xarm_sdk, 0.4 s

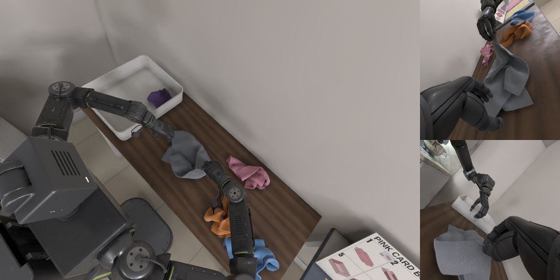R 464 -118 942, 9 49 -87, 17 85 50, 0, tips 14 35 103, 18 48 105, 3 46 104, -11 43 103, -24 44 92. L 435 132 913, 0 0 -100, -62 78 0, 41, tips 13 -13 105, 18 -67 105, 3 -66 105, -10 -67 102, -23 -68 92. Base. Camera 180 -265 1828, 40 24 -89, 69 -71 13
right.set_servo_cartesian([464.2, -117.6, 941.9, 149.9, -0.1, 169.0])
right.set_gripper_position(0)
right.move_thumb(13.7, 35.5, 103.3)
right.move_index(17.5, 47.7, 105.3)
right.move_middle(3.0, 45.8, 103.9)
right.move_ring(-10.9, 42.7, 102.5)
right.move_little(-23.5, 43.8, 91.8)
left.set_servo_cartesian([434.9, 131.8, 913.4, 179.9, 0.1, -141.3])
left.set_gripper_position(433)
left.move_thumb(13.0, -12.7, 104.8)
left.move_index(17.6, -66.5, 105.3)
left.move_middle(3.3, -66.4, 105.5)
left.move_ring(-10.0, -67.1, 102.4)
left.move_little(-23.0, -68.2, 91.5)
base.move(0.0, 0.0, 0.0)

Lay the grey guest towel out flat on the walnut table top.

right.move_thumb(14.5, 46.4, 98.9)
right.move_index(16.7, 40.7, 102.1)
right.move_middle(3.3, 43.7, 103.1)
right.move_ring(-10.9, 43.3, 102.5)
right.move_little(-23.4, 43.7, 91.8)
left.set_servo_cartesian([419.2, 106.3, 889.1, 180.0, -0.1, -153.2])
left.set_gripper_position(428)
left.move_thumb(12.9, -12.7, 104.8)
left.move_index(17.6, -65.9, 105.3)
left.move_middle(3.2, -67.1, 105.4)
left.move_ring(-11.0, -66.2, 102.4)
left.move_little(-23.0, -68.1, 91.6)
base.move(-0.2, -0.1, 0.0)
